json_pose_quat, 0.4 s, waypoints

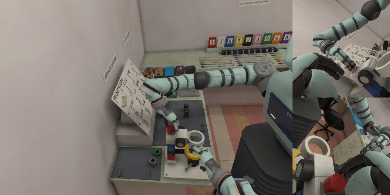R 560 -37 1073, 2 0 -100, -61 79 -2, 30, tips 13 18 105, 18 60 106, 3 61 105. L 486 128 1071, 27 -58 -77, -31 70 -64, 54, tips 12 -6 105, 17 -73 105, 3 -73 105. Base. Camera 623 505 1681, 3 -79 -62, -99 5 -12
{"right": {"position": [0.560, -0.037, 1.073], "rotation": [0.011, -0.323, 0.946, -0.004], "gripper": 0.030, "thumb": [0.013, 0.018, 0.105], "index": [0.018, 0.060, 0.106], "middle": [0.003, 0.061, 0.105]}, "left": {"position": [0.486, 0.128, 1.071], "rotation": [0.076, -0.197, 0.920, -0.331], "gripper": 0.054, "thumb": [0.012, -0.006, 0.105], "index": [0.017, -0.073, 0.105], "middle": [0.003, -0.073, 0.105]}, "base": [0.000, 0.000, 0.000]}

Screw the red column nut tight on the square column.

{"right": {"position": [0.559, -0.037, 1.073], "rotation": [0.014, 0.000, 1.000, -0.004], "gripper": 0.015, "thumb": [0.013, 0.022, 0.104], "index": [0.018, 0.057, 0.105], "middle": [0.003, 0.059, 0.105]}, "left": {"position": [0.486, 0.127, 1.071], "rotation": [0.076, -0.197, 0.920, -0.330], "thumb": [0.013, -0.006, 0.105], "middle": [0.003, -0.072, 0.105]}}
